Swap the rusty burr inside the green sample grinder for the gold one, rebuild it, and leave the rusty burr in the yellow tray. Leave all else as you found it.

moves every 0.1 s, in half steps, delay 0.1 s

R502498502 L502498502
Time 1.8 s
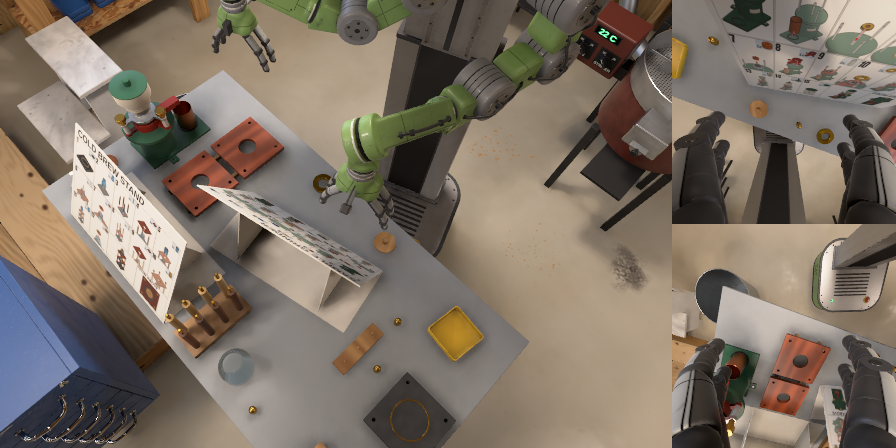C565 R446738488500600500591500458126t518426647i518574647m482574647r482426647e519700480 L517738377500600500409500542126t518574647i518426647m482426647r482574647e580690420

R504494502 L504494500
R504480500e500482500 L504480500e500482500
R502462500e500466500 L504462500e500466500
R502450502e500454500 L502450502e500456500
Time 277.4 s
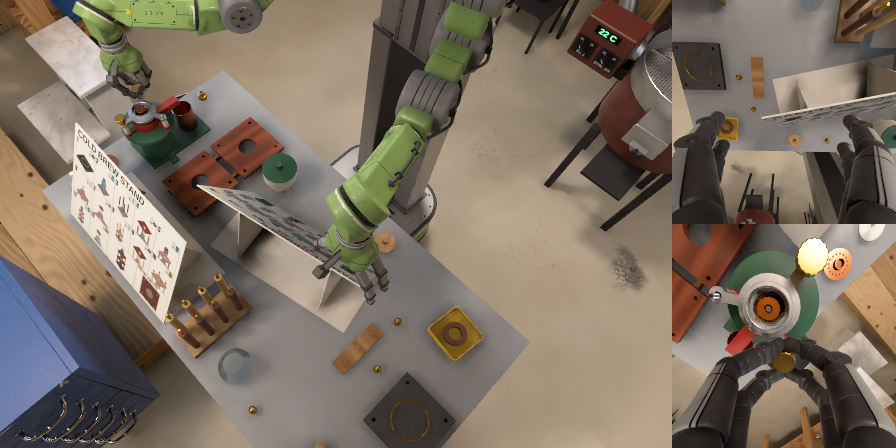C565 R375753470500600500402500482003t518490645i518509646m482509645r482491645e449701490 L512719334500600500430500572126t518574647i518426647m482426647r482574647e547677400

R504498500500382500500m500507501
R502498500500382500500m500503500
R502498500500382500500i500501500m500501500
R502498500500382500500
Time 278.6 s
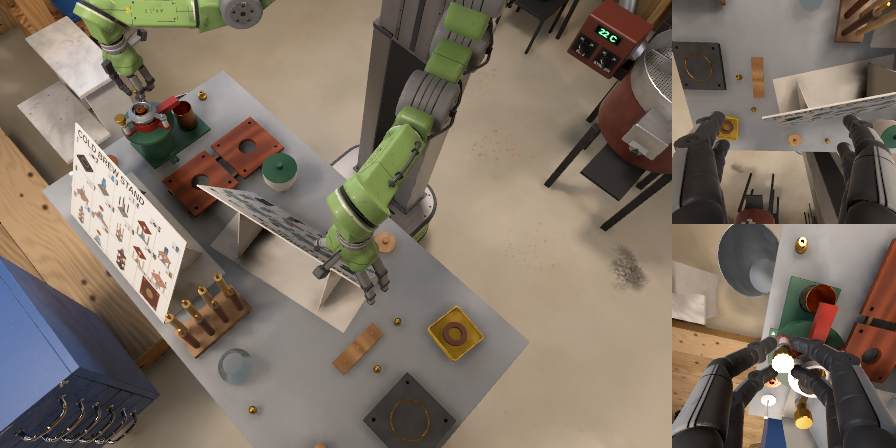C565 R375753470500600500591500458014t519485647i518515647m482515646r482485646e450698490 L512719334500600500430500572126t518574647i518426647m482426647r482574647e547677400

R502498500500382500500
R504498500500382500500
R504498502500382500500
R502498502500382500500
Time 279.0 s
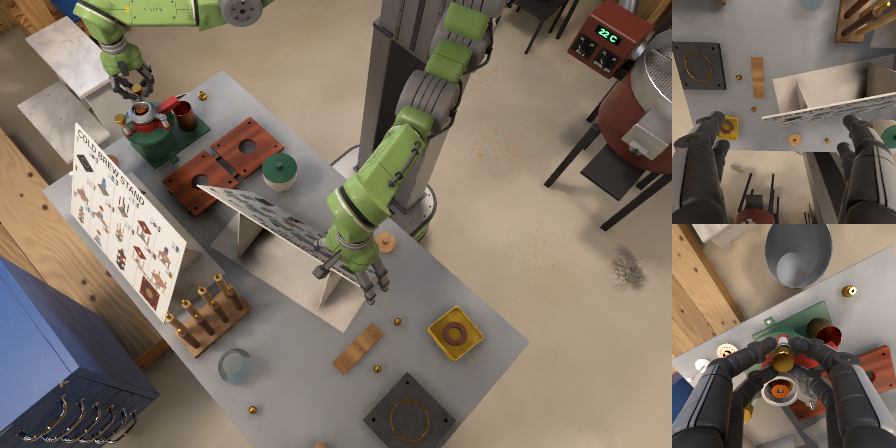C565 R376753470500600500585499553014t519485647i518515647m482515646r482485646e450696490 L512719334500600500430500572126t518574647i518426647m482426647r482574647e547677400

R502498500498382500500
R502498500498382500500
R502498502500382502500t500504500i500497500m500498500r500502500
R502498502500382502500t500506500i500494500m500496500r500505500
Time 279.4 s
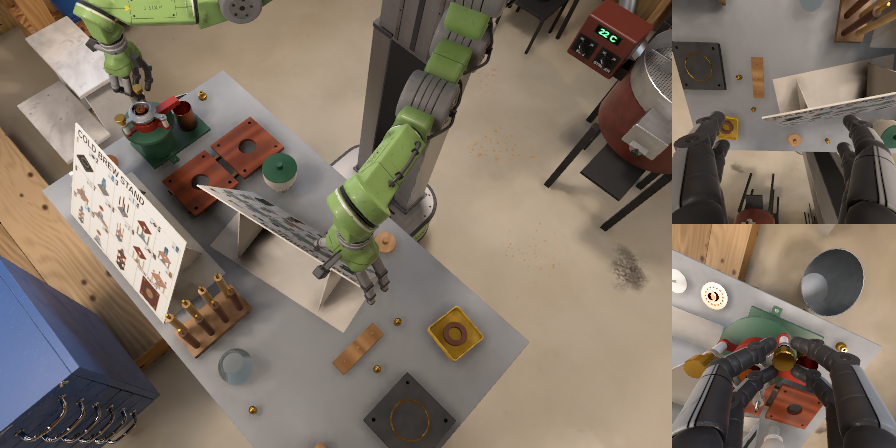C565 R375753470500600500514500599013t519486647i518515647m482515646r482485646e450694490 L512719334500600500430500572126t518574647i518426647m482426647r482574647e547677400

R502498500500382500500
R502498500500380500500t500506499i500494499m500496500r500505500
R502498500500390500500t500506499i500494499m500496500r500505500
R504498500500432500500t500505500i500494500m500496500r500505500
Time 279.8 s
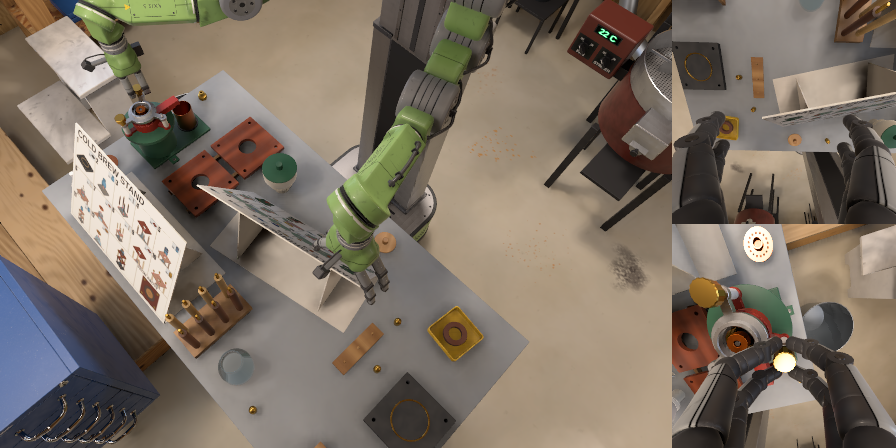C565 R375753470500600500441500581001t519492647i518510647m482511646r482490647e450692490 L512719334500600500430500572126t518574647i518426647m482426647r482574647e547677400

R504498502500474500500i500500499m500496500r500505500
Ri500501499m500495500
Ri500496498m500499499r500502499
R502500500500510500500t499516491i500474487m500478488r500522487
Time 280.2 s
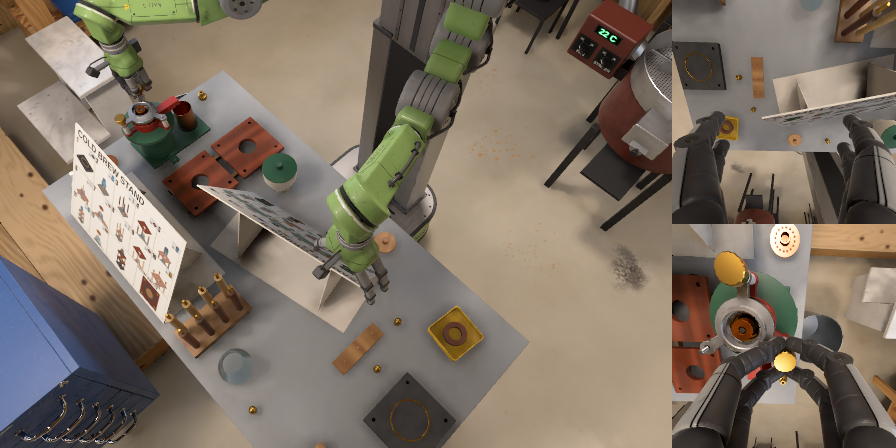C565 R376753470500600500426500567000t519495647i518510647m482508647r482494647e450691490 L512719334500600500430500572126t518574647i518426647m482426647r482574647e547677400

R502500500500550500500t499529479i500456469m500461470r500540469
R502498502500592500500t499537469i500449453m500452455r500548454
R502498502500614500500t500533474i500453460m500456462r500543461
R504498502500620500500t500535471i500451454m500454457r500546456
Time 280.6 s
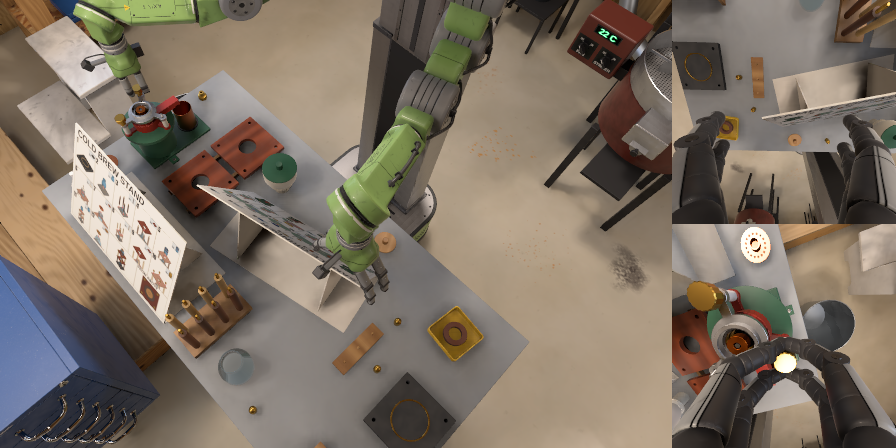C565 R375753470500600500473500596000t519497645i518506646m482506645r482497645e450693490 L512719334500600500430500572126t518574647i518426647m482426647r482574647e547677400

R504496502500622500500m500454458
R504498502500620500500
R504498502500620500500i500451455
R504498502500620500500
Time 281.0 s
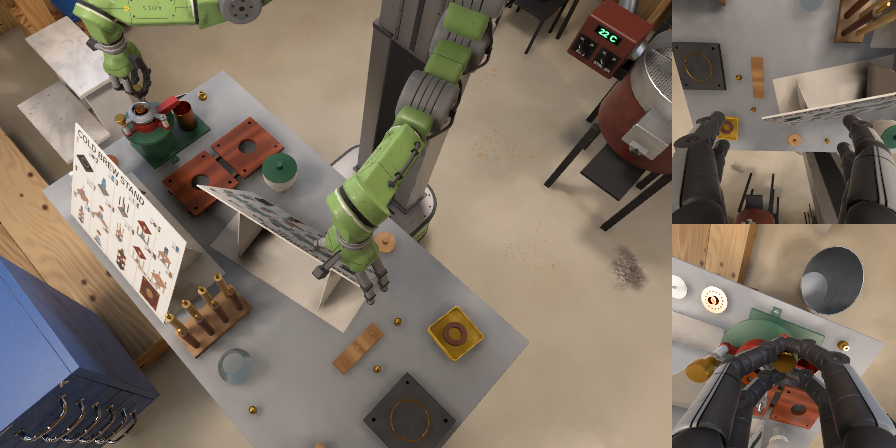C565 R375753470500600500549500587000t519498645i518506646m482506645r482497645e450695490 L512719334500600500430500572126t518574647i518426647m482426647r482574647e547677400

R504498500500620500500
R504498500500620500500
R504498500500620500500
R504498500500620500500
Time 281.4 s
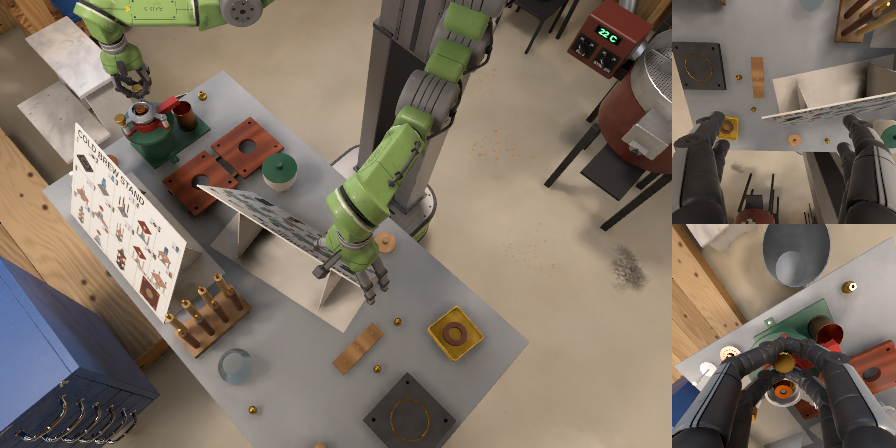C565 R375753470500600500600500506000t519498645i518506646m482506645r482497645e450697490 L512719334500600500430500572126t518574647i518426647m482426647r482574647e547677400

R504498500500620500500
R502498500500620500500
R502498502500618500500
R504498502500618500500
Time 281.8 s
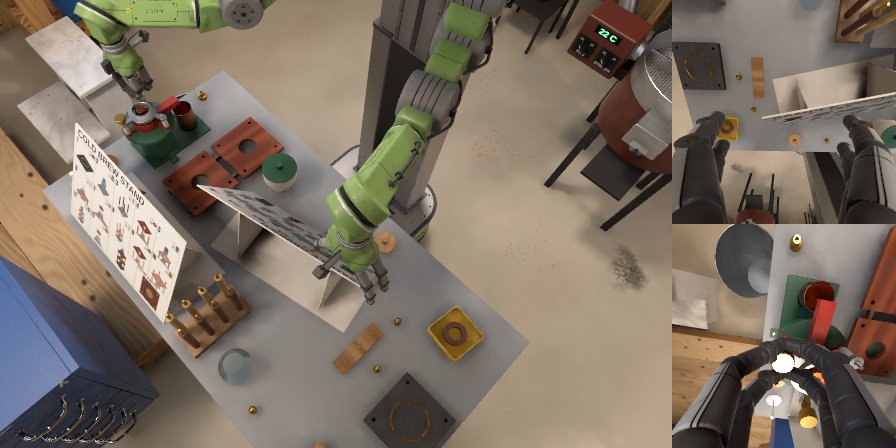C565 R375753470500600500568500427000t519498645i518506646m482506645r482497645e450699490 L512719334500600500430500572126t518574647i518426647m482426647r482574647e547677400

R504498502500620500500
R504498502500620500500
R504498502500620500500
R504498500498620500500
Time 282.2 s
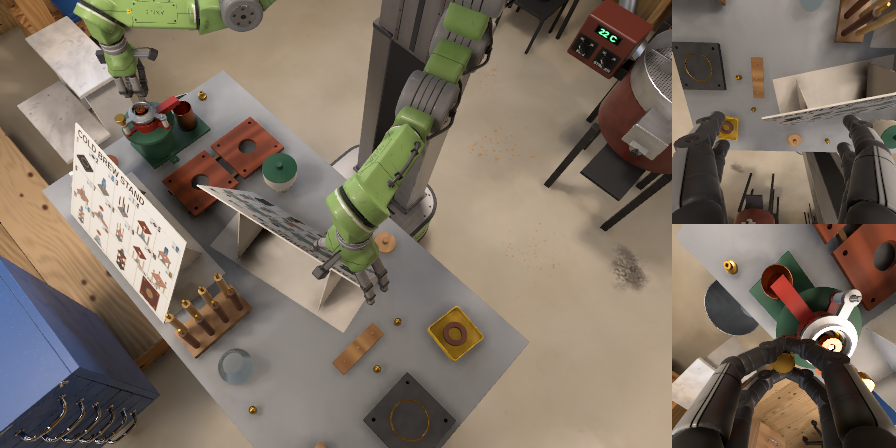C565 R375753470500600500497500400000t519498645i518506646m482506645r482497645e450700490 L512719334500600500430500572126t518574647i518426647m482426647r482574647e547677400

R504498500498620500500
R504498502500620500500
R504498500500618500500
R504498500500618500500
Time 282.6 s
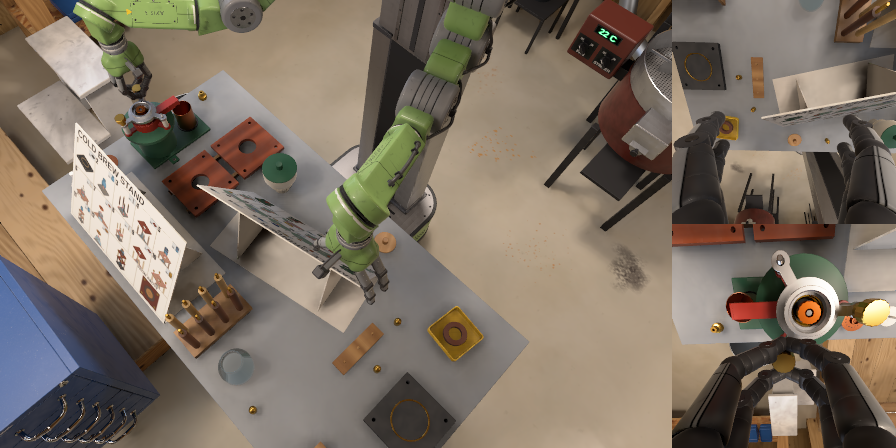C565 R375753470500600500415500448000t519498645i518506646m482506645r482497645e449701490 L512719334500600500430500572126t518574647i518426647m482426647r482574647e547677400

R504498500500620500500
R504498500500612500500t499534473m500454459r500545458
R504498500498564500500t499525482i500460470m500463472r500535472
R504498500498508500500t499505495i500485491m500487492r500511492
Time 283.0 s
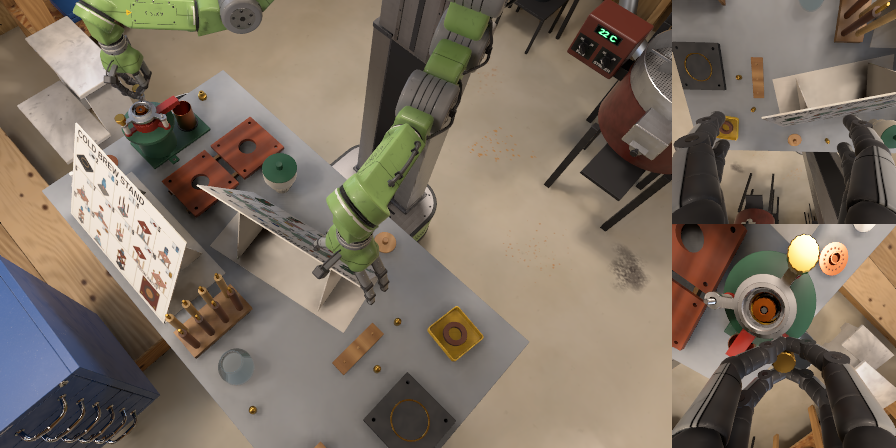C565 R375753470500600500402500517000t519498645i518506646m482506645r482497645e449702490 L512719334500600500430500572126t518574647i518426647m482426647r482574647e547677400

R504498500500448500500t499489501i500506500m500507501r500491501
R506498501500402500500t499488502i500509501m500509502r500489502
R504498500500382500500t500491502r500490502
R502498500500380502500t500495501i500506501
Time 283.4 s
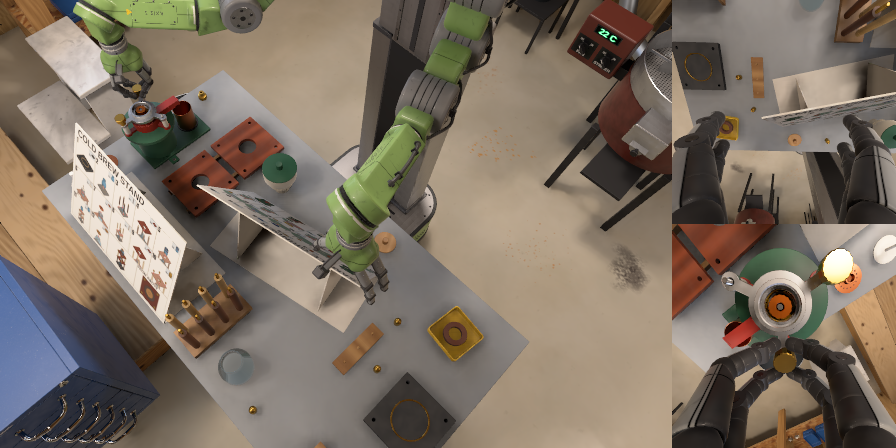C565 R376753470500600500405500470007t518488646i518511646m482511646r482489646e449701490 L512719334500600500430500572126t518574647i518426647m482426647r482574647e547677400

R502498500500380502500
R502498500500380500500i500501500m500501500
R502498500500380500500
R502498500500382500500
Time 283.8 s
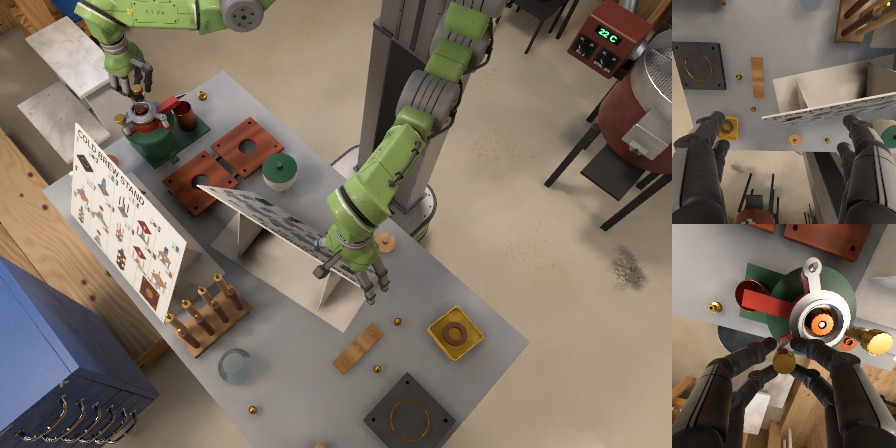C565 R376753470500600500463500407014t518485647i518515646m482515647r482485647e450701490 L512719334500600500430500572126t518574647i518426647m482426647r482574647e547677400

R502498502500382500500
R502498502500380500500
R502498500500380500500
R502498500500380500500
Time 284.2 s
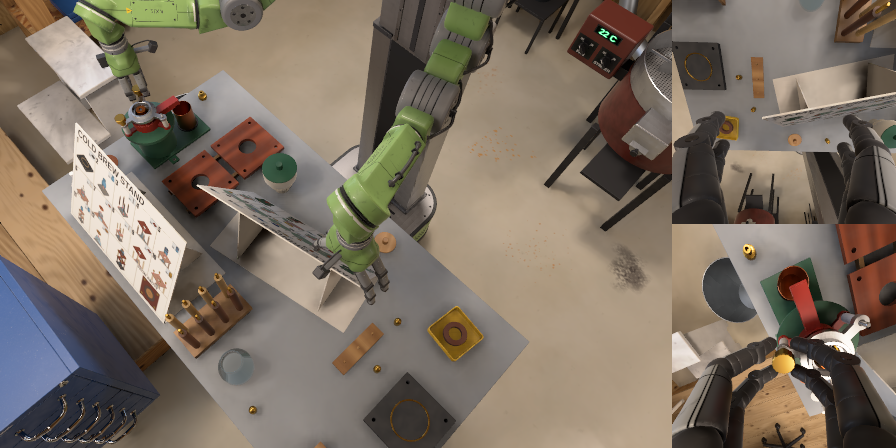C565 R376753470500600500548499412014t518485647i518515646m482515647r482485647e450699490 L512719334500600500430500572126t518574647i518426647m482426647r482574647e547677400

R502498500500380500500
R502498500500380502500
R504498500500380502500
R504498502500380500500
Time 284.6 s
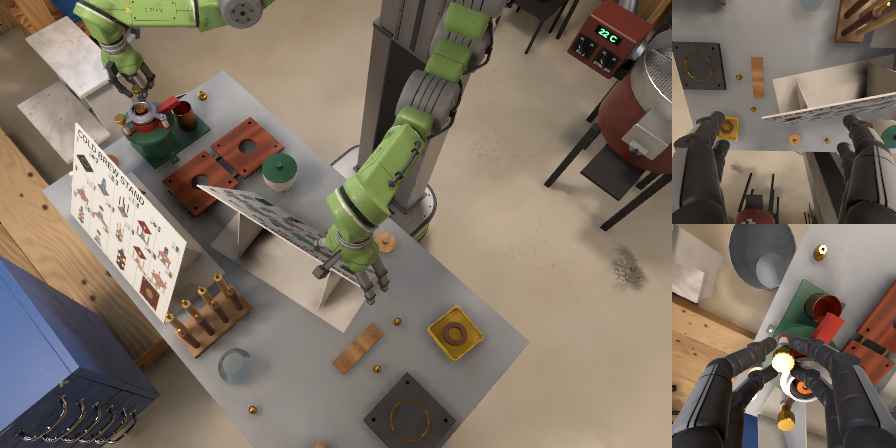C565 R375753470500600500600500493014t518485647i518515646m482515647r482485647e450698490 L512719334500600500430500572126t518574647i518426647m482426647r482574647e547677400

R502498502500380500500
R502498500500382500500
R502498500500382500500
R502498500500380502500t500503500i500498500m500497500r500503500
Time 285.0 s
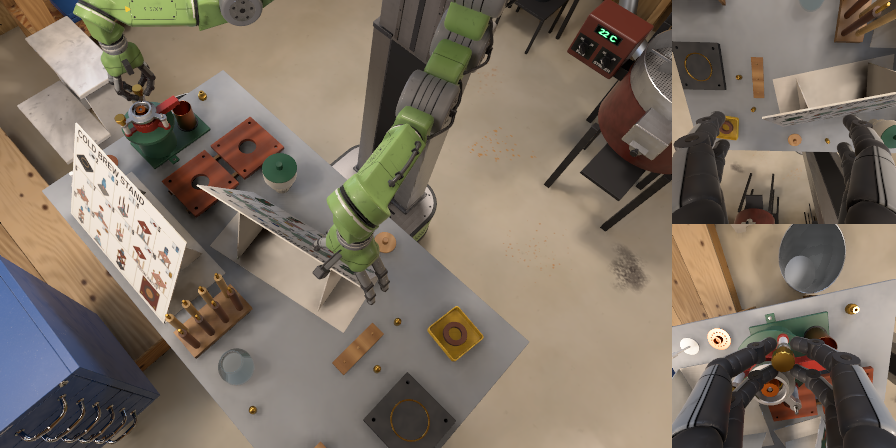C565 R376753470501600500576499565014t518485647i518515646m482515647r482485647e450696490 L512719334500600500430500572126t518574647i518426647m482426647r482574647e547677400

R502498502500380502500t500505500i500495500m500495500r500505500
R502498500500380500500t500505500m500495500r500505500
R502498500500380500500t500505500i500495500m500494500r500505500
R502498500500388500500t500505500i500495500m500494500r500505500
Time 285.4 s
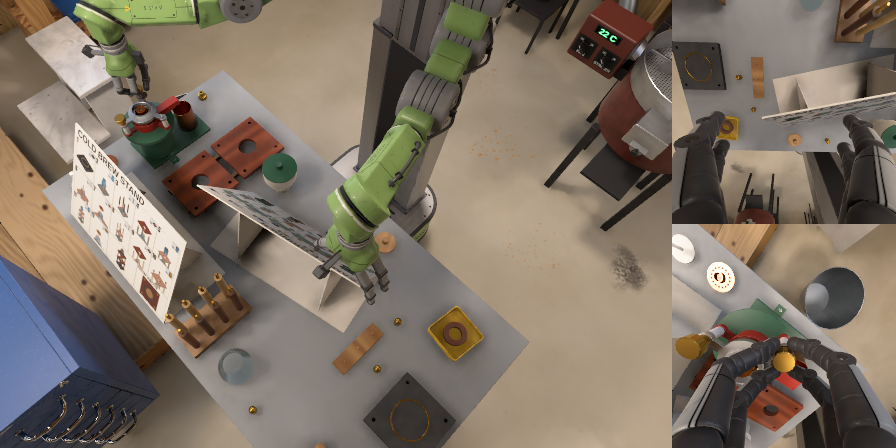C565 R375753470500600500497500600005t518490647i518511647m482511647r482489647e450694490 L512719334500600500430500572126t518574647i518426647m482426647r482574647e547677400

R502498502500430500500t500505500i500495500m500494500r500505500
R504500502500474500500t500507497i500490495m500489495r500511495
Rt500522487i500468480m500468480r500532480
Rt500534475i500454461m500454460r500546460
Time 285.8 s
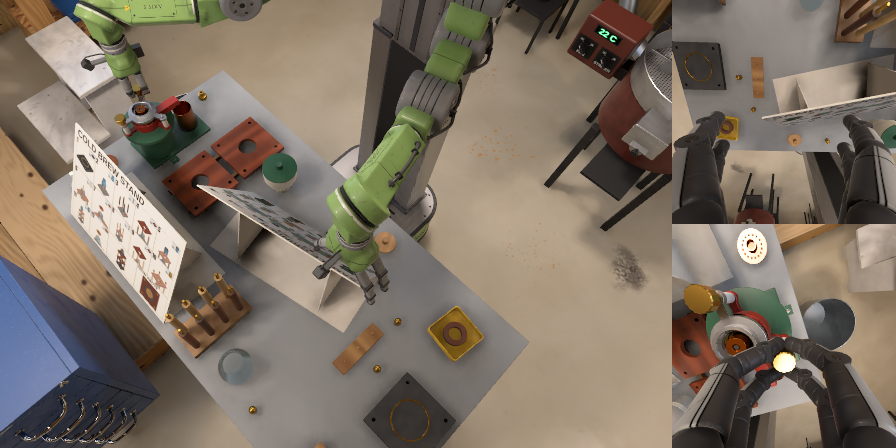C565 R375753470500600500456500590000t519495646i518506646m482505646r482494646e450693490 L512719334500600500430500572126t518574647i518426647m482426647r482574647e547677400

R504498500500510500500t500536471i500452455m500452453r500549454
R504496500500550500500t499535472i500453456m500452454r500548455
R504496500500594500500i500453457
R504496500500618500500t499534473
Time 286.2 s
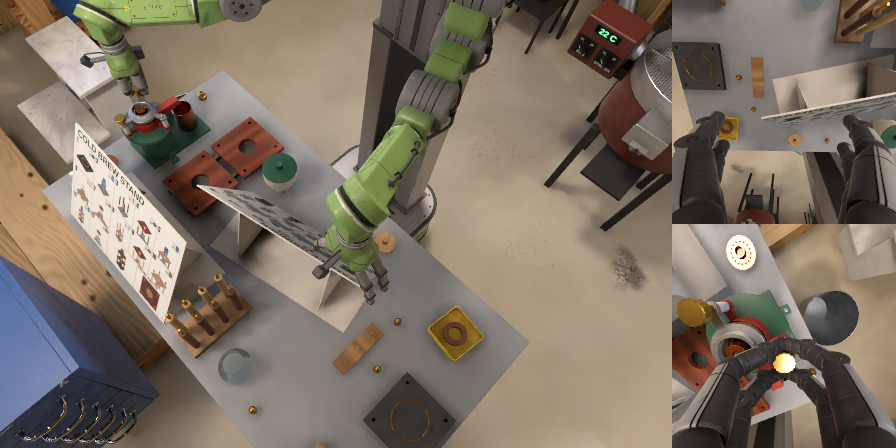C565 R375754470500600500490500599000t519497645i518505645m482504646r482496645e450694490 L512719334500600500430500572126t518574647i518426647m482426647r482574647e547677400

R504496500500622500500
R504496500500622502500
R504496500500622502500
R504496500500622500500
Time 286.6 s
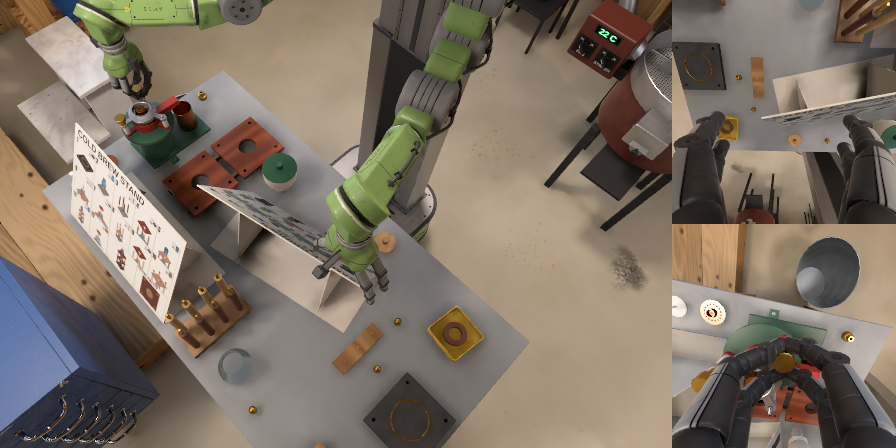C565 R375754470500600500563500578000t519497645i518505645m482504646r482496645e450695490 L512719334500600500430500572126t518574647i518426647m482426647r482574647e547677400

R504496500500622500500
R504496500500622500500
R504496500500622500500
R504496500500622500500
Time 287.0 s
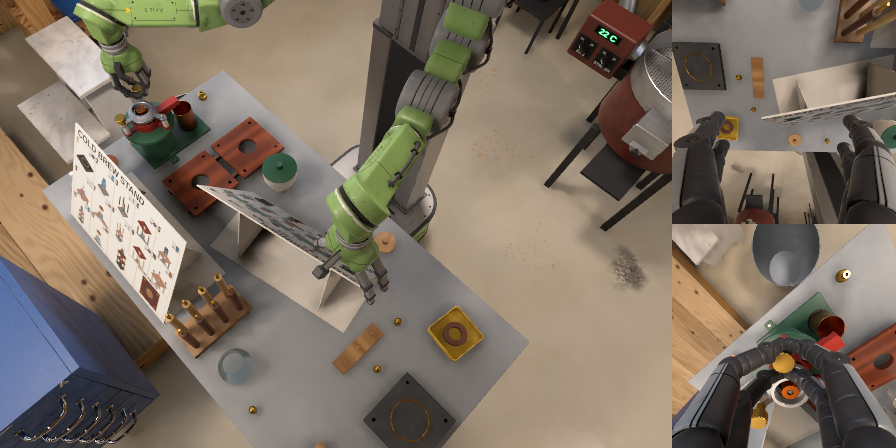C565 R375753470500600500599500488000t519497645i518505645m482504646r482496645e450698490 L512719334500600500430500572126t518574647i518426647m482426647r482574647e547677400

R504496500500622500500
R504496500500622500500
R504496500500622500500
R504496500500622500500
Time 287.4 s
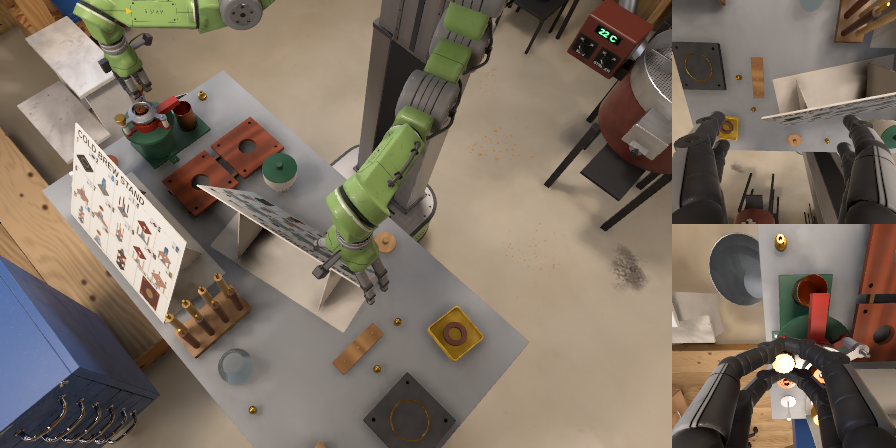C565 R375753470500600500562500422000t519497645i518505645m482504646r482496645e450699490 L512719334500600500430500572126t518574647i518426647m482426647r482574647e547677400

R504496500500622500500
R504494500500620500500
R504494500500622500500
R504496500500622500500
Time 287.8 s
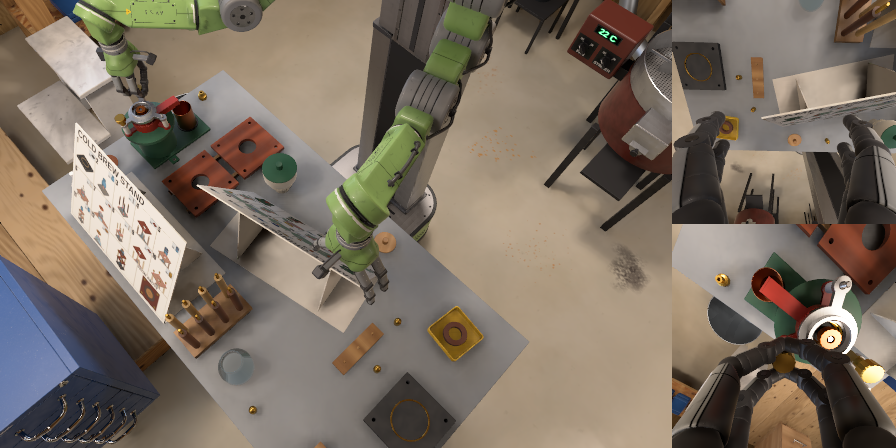C565 R375753470500600500478500402000t519497645i518505645m482504646r482496645e450700490 L512719334500600500430500572126t518574647i518426647m482426647r482574647e547677400

R504494500500622502500
R504494500500622502500
R504496500500612500500
R504498500500570500500
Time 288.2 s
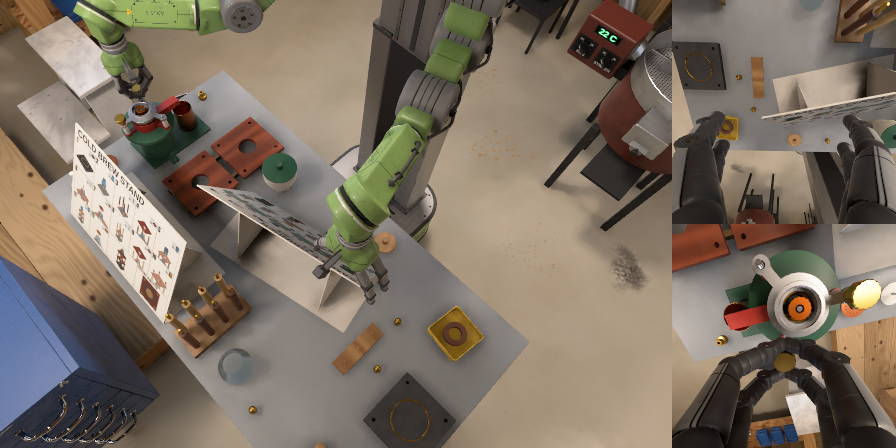C565 R376753470500600500406500465000t519497645i518505645m482505646r482496645e449701490 L512719334500600500430500572126t518574647i518426647m482426647r482574647e547677400

R502498500500526500500t500533475i500455460m500454458r500545459
Rt500530479i500458466m500457464r500542465
Rt500530478m500456463
Rt499533475i500454460m500453458r500546459
Rt499535473i500453457m500452454r500547456
hold
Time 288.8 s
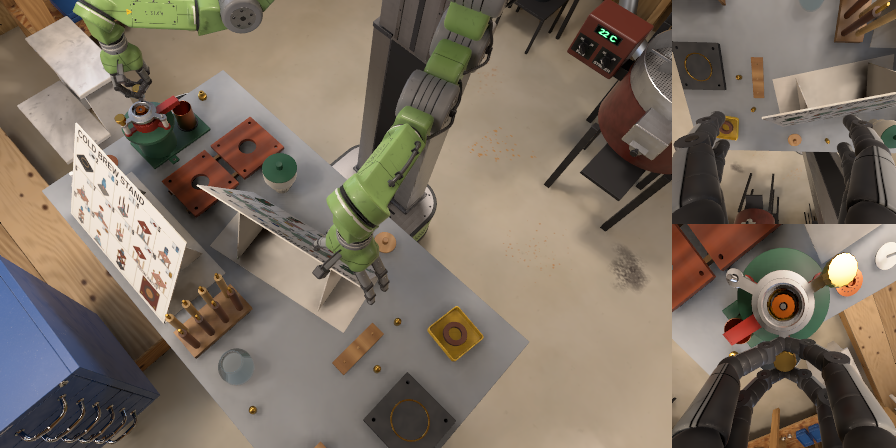C565 R375753470500600500403500476000t519497645i518505645m482505646r482496645e449701490 L512719334500600500430500572126t518574647i518426647m482426647r482574647e547677400

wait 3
R502498498t500533475i500455460m500454458r500545459
Rt500528481i500460469m500459467r500540468
Rt500527482i500461471m500460469r500539470
Rt500530478i500457465m500456463r500543464
Rt500533474i500454459m500453457r500546458
R504500498500506500500t499535473i500453457m500452454r500547456
R504500498500532500500
R504498498500554500500
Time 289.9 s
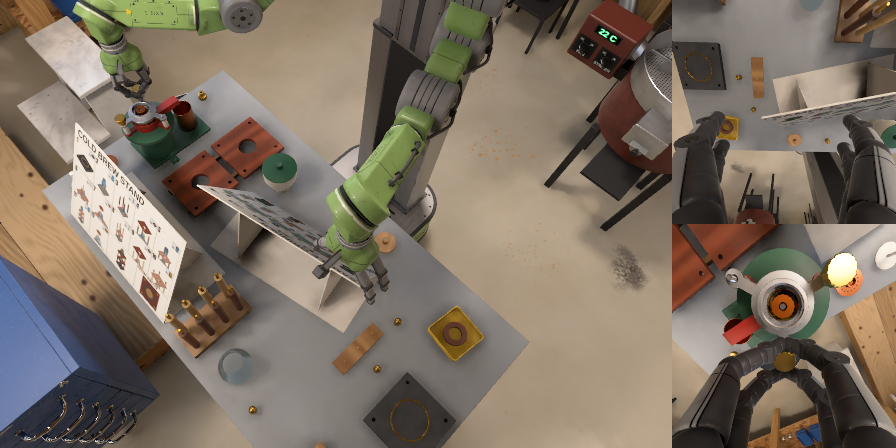C565 R375753470500600500402500480000t519497645i518505645m482505646r482496645e449701490 L512719334500600500430500572126t518574647i518426647m482426647r482574647e547677400

R504498498500542500500
hold
hold
R504498500498502500500
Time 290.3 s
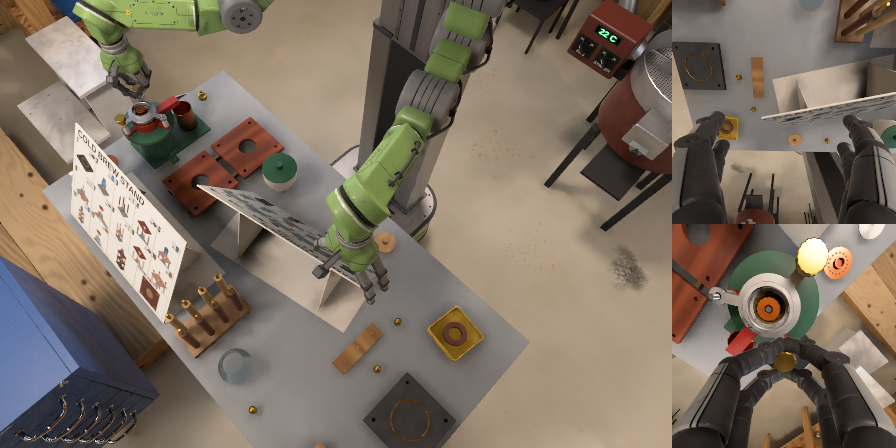C565 R375753470500600501400500503000t518497645i518505645m482505646r482496645e449702490 L512719334500600500430500572126t518574647i518426647m482426647r482574647e547677400

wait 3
Rt500531477i500456463m500455461r500543462
Rt500515490i500475484m500474482r500525483
Rt500494499i500502498m500502497r500497498
Rt500486502i500513502m500513501r500486502
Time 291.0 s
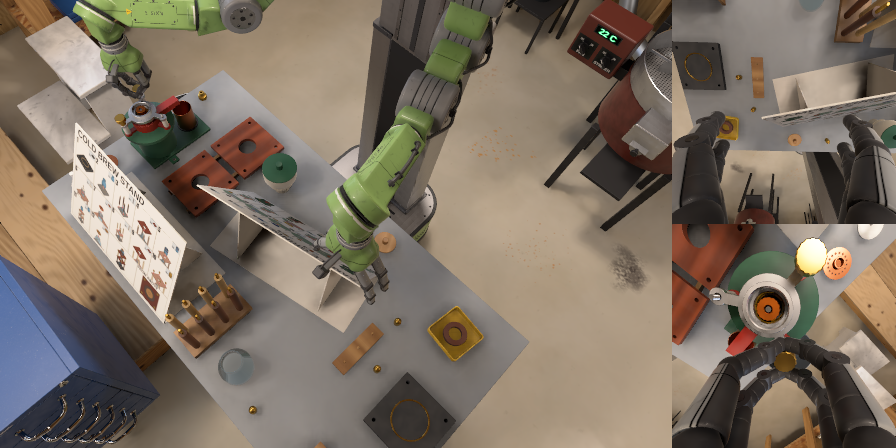C565 R375753470500600500400500504000t519496645i518505645m482505646r482496645e449702490 L512719334500600500430500572126t518574647i518426647m482426647r482574647e547677400

Ri500513502r500487502
R502498500500498502500t500491502i500512503m500511502r500489502
R502498500m500506501
Ri500502500m500502500
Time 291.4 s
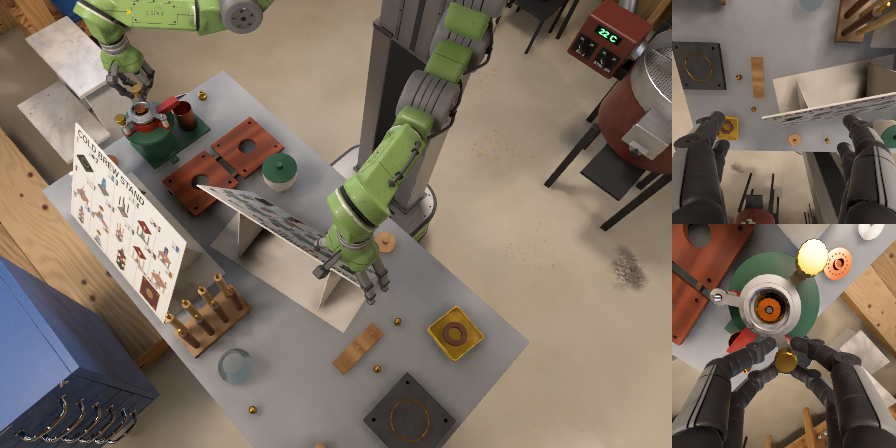C565 R376753470500600500400500503017t519483647i518516646m482516646r482484647e449702490 L512719334500600500430500572126t518574647i518426647m482426647r482574647e547677400

hold
hold
hold
R502498502
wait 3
R502474500
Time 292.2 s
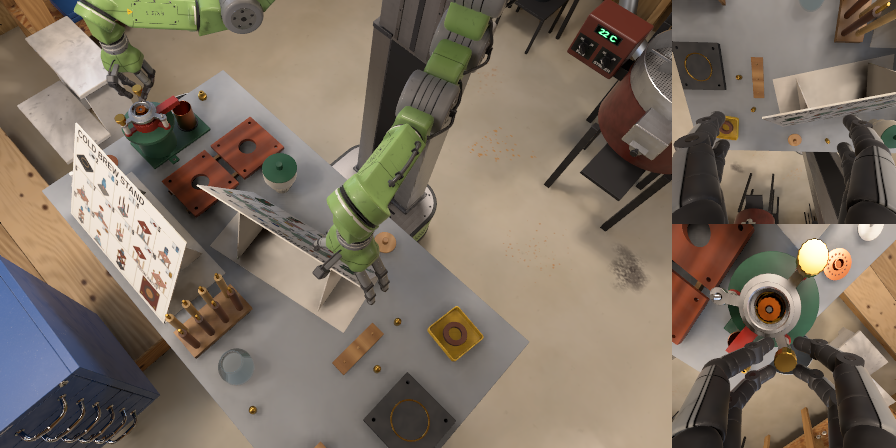C565 R376753470500600500400500503020t519482647i518518646m482518647r482482646e450702490 L512719334500600500430500572126t518574647i518426647m482426647r482574647e547677400

R502452502500496500500t500497500i500503500m500503500r500497500
R509446511500472500500t500491500i500508500m500508500r500492500
R518456520500444500500t500490500i500509500m500510500r500490500
R525476529500418498500t500493500
